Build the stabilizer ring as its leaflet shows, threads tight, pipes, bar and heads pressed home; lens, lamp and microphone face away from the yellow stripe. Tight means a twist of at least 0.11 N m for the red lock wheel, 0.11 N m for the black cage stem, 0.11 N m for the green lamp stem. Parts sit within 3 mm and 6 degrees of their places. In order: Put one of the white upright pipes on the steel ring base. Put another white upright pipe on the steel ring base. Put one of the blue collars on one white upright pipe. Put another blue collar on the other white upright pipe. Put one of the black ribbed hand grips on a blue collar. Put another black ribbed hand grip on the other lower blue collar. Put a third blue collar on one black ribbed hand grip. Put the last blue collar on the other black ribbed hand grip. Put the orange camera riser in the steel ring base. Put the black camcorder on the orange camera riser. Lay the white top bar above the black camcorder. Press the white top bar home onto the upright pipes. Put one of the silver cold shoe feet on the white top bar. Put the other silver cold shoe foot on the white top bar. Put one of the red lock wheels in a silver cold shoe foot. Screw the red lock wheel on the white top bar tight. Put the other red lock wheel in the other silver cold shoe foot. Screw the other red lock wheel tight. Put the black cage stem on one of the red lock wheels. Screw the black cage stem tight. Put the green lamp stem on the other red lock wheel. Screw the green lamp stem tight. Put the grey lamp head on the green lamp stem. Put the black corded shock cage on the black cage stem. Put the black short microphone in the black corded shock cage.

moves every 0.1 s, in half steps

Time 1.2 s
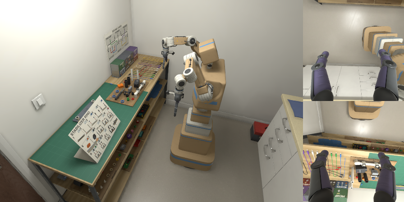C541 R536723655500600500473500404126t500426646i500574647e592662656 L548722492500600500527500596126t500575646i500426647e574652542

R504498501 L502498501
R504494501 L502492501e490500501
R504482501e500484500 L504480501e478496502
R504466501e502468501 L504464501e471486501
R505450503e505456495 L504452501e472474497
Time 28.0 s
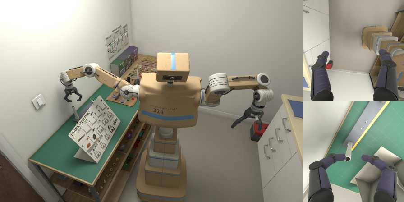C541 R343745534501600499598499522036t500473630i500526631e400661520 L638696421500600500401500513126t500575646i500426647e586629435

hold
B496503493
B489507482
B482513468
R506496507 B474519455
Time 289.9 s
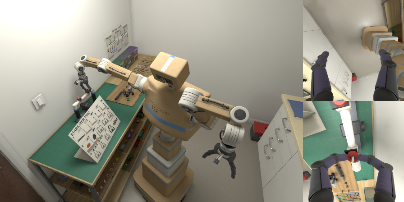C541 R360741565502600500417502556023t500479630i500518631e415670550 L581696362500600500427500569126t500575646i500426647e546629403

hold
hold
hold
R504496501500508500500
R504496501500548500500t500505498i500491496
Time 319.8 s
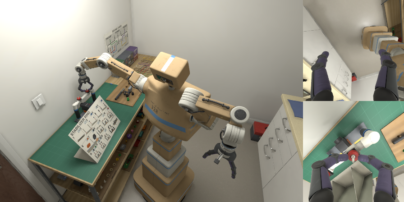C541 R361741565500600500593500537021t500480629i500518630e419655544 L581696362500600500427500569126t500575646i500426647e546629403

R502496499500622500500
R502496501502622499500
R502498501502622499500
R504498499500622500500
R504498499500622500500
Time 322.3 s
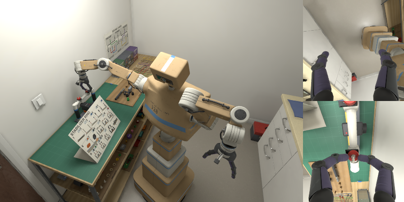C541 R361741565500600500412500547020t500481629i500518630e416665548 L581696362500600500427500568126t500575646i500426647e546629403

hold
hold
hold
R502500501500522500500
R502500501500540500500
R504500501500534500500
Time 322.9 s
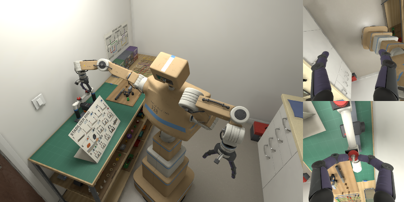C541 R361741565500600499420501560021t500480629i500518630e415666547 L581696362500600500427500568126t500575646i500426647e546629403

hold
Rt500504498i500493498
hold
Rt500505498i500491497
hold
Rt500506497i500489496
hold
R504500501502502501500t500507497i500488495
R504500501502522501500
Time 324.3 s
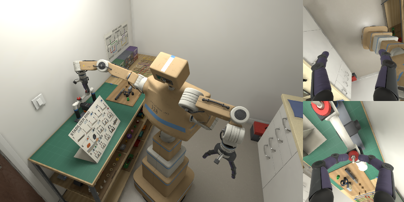C541 R361741565500600500439500579021t500481629i500519630e415668547 L581696362500600500427500569126t500575646i500426647e546629403

hold
Rt500505498i500490496
Rt500502499i500496499
Rt500499500i500501500
Rt500497500i500503500
Rt500496500i500504500
Rt500496500
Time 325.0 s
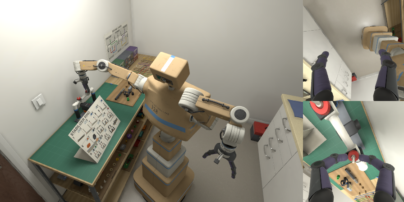C541 R361741565500600500439500580026t500478629i500521630e415668547 L581696362500600500427500569126t500575646i500426647e546629403

hold
hold
R504496499500492500500t500500501i500501500
R504496499500460500500
R504496501501424502500
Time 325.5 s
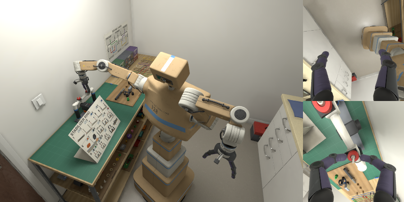C541 R361741565501600500431500573030t500476630i500523630e415667547 L581696362500600500427500569126t500575646i500426647e546629403

R504496501501404502500
R504496501500402500500
R504496499500402500500
R504496499500404500500
R504496499500400500500
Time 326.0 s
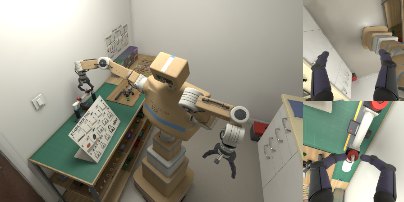C541 R361741565500600500400500495030t500476630i500523630e417663549 L581696362500600500427500569126t500575646i500426647e546629403

R504496501500408500500
R504496501498440501500
R504496499498476501500
hold
Rt500505500i500495500
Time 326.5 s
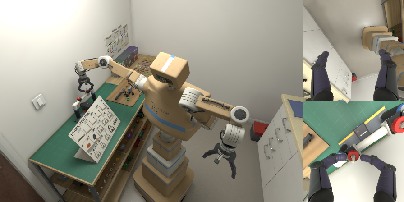C541 R361741565501600500412500452030t500476630i500523630e418661549 L581696362500600500427500568126t500575646i500426647e546629403

hold
Rt500505500
Rt500498499i500495500
Rt500501498i500496498
Rt500504497i500492496
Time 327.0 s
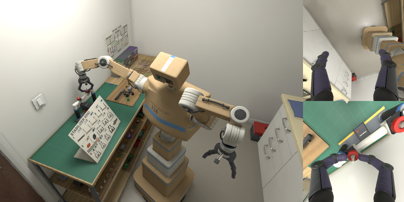C541 R361741565500600500412500452024t500478630i500519631e418661549 L581696362500600500427500569126t500575646i500426647e546629403

R504496501501508502500t500508496i500489494
R504496501501544502500t500506497i500491495
R504496501500582500500t500504499i500494498
R504498499500604500500t500504499
R504498499500604500500t500504499i500493498
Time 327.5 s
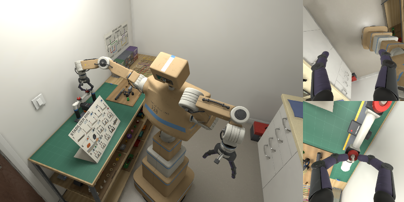C541 R361741565500600500400500499021t500480629i500517629e417663549 L581696362500600500427500568126t500575646i500426647e546629403

R504500501500568500500t500505498i500493497
Rt500506498i500491496
R504500501500506500500
Rt500507497i500489495
hold
Rt500508497i500488494
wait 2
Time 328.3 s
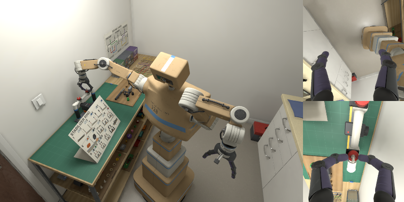C541 R361741565500600500404500528022t500480629i500518630e416664549 L581696362500600500427500569126t500575646i500426647e546629403

R503500503500524500500
R503500503500542500500
R504500501500534500500
hold
R504500501
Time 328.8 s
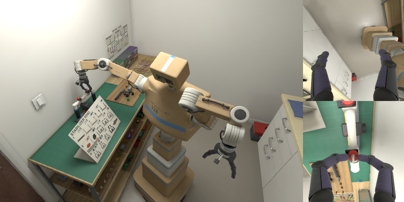C541 R361741565500600500412500548021t500480630i500518630e416666548 L581696362500600500427500569126t500575646i500426647e546629403

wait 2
Rt500504498i500494497
Rt500499500i500499500
Rt500498500i500502500
Rt500495500i500504500
Rt500494501i500507501
Rt500496500i500506501
hold
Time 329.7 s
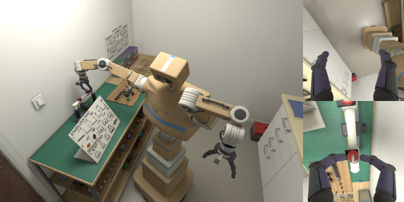C541 R361741565500600500412500548032t500474630i500523630e416666548 L581696362500600500427500569126t500575646i500426647e546629403

hold
hold
hold
R504488501500498500500
R507476504500496500500
R524470521500478500500i500501500
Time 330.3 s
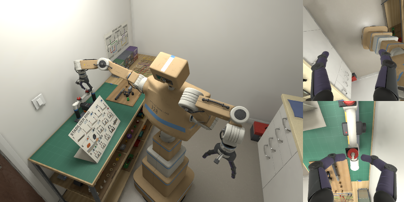C541 R361739566500600500411500545034t500474630i500525631e416665548 L581696362500600500427500569126t500575646i500426647e546629403

R551474545500450500500
R573482566500426500500e558458578
R584492575502414499500e569456583
R580496570502420499500e565466568
R569498560502430499500
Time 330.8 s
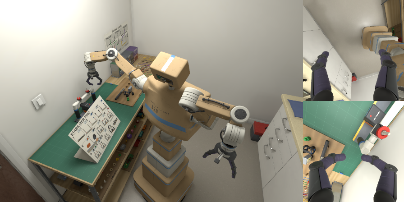C541 R378736582499600500402499483035t500474630i500526631e430655566 L581696362500600500427500568126t500575646i500426647e546629403

R551498545501448498500
R535496530501464498500
R523498517499480498500
R512498505500492500500
hold
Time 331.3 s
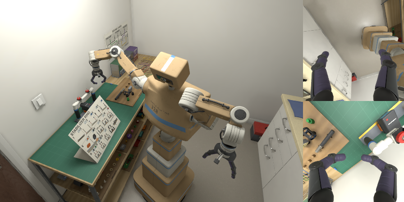C541 R384736588500600500408500460035t500474630i500526631e437653571 L581696362500600500427500569126t500575646i500426647e546629403

hold
hold
B495505500
B486514499
B475523499
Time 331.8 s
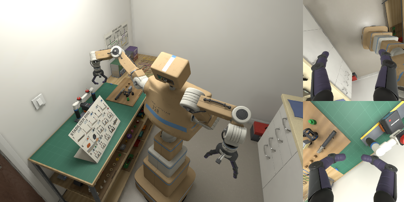C541 R388737588501600500408501461035t500474630i500526631e440653571 L585696362501600500427500569126t500575646i500426647e550629403

R513490501 B466531499
B460537499
B458540498
B457541498
B459539498
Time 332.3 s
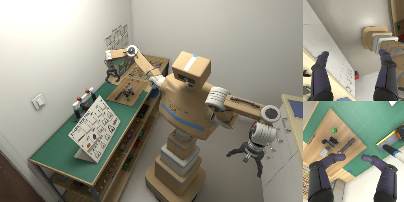C541 R415736591500600500408500461035t500474630i500526631e468653573 L611696363500600500428500569126t500575646i500426647e577629405

B465532499
B473525499
B483515499
hold
hold
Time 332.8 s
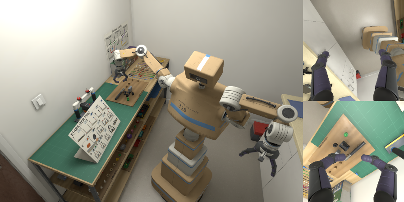C541 R432736592500600500408500461035t500474630i500526631e484653574 L627696364500600500428500569126t500575646i500426647e592629406

hold
hold
hold
R515508509500492500500
R523526517500480500500
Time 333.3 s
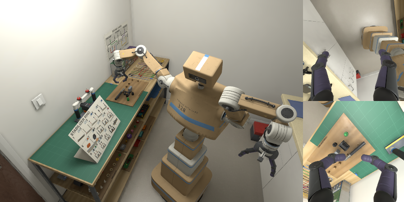C541 R432737593500600500408500460035t500474630i500526631e484653575 L627696364500600500428500569126t500575646i500426647e592629406

R535554532500462500500
R549574545501448502500
R557586551501440502500
R559586551501438502500
R561588552501438502500
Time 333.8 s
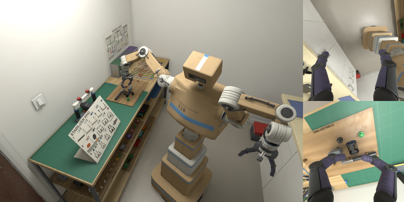C541 R445759605500600500440500420035t500474630i500526631e490659583 L626696364500600500428500569126t500575646i500426647e592629406

R561588550500438500500
R551576545502446499500
R541566539502456501500
R524546523501474502500
R513528509
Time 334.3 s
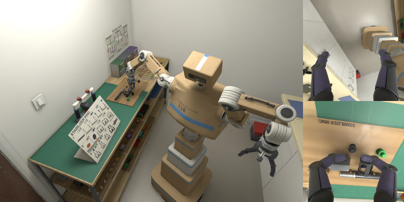C541 R454777614500600499473499404035t500474630i500526631e491668587 L626696364500600500428500569126t500575646i500426647e592629406

R504512501
hold
hold
R504496501
hold
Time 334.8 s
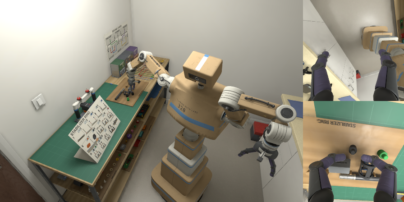C541 R455778614500600500473500404035t500474630i500526631e491669588 L626696364500600500428500569126t500575646i500426647e592629406

hold
hold
R502514499
R502530501
R502542499
R502542499
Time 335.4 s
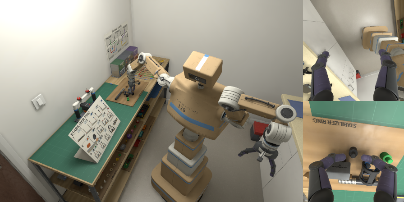C541 R455783614500600499473499404035t500474630i500526631e489674588 L626696364500600500428500569126t500575646i500426647e592629406

R502534499
R502520501
hold
hold
hold
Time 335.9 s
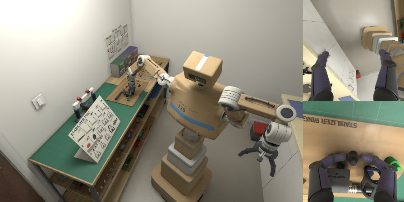C541 R455789615500600500473500404035t500474630i500526631e488678587 L626696364500600500428500569126t500575646i500426647e592629406

Rt500505500i500495500
R502498499
Ri500495500
Rt500502500i500495500
Rt500502500i500495500
